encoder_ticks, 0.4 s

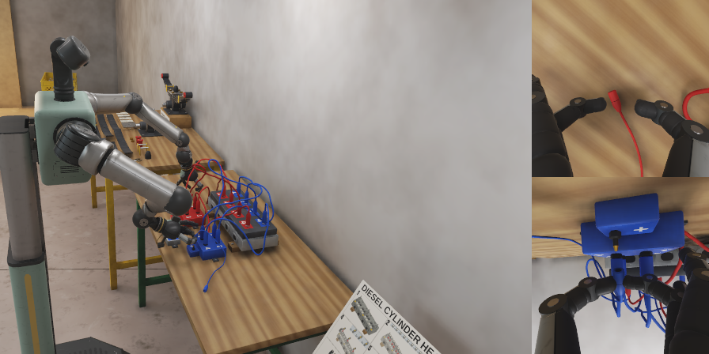R joints 62 24 -115 109 -68 -100 95, 500 -124 79, 89 -10 -45, 11 99 -1, 6, tips 0 -14 128, 23 77 145, 0 10 131, -23 77 145. L joints 86 41 -124 73 -47 -15 -110, 647 410 44, 30 23 -93, 58 -82 -2, 31, tips 0 25 129, 23 -98 133, 0 -23 131, -23 -99 132. Torso joints 884. Base. Camera 12 -1651 1026, 42 82 -38, 90 -42 9
2751,2321,736,3293,1272,912,3128,6,0,-14,128,23,77,145,0,10,131,-23,77,145,3023,2516,641,2884,1511,1880,798,31,0,25,129,23,-98,133,0,-23,131,-23,-99,132,884,0,0,2048

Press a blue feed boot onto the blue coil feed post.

2753,2299,700,3266,1278,899,3161,0,0,-7,124,23,76,145,0,-1,124,-23,77,145,3023,2516,641,2884,1511,1880,798,32,0,26,129,23,-102,129,0,-23,131,-23,-102,129,884,0,0,2048
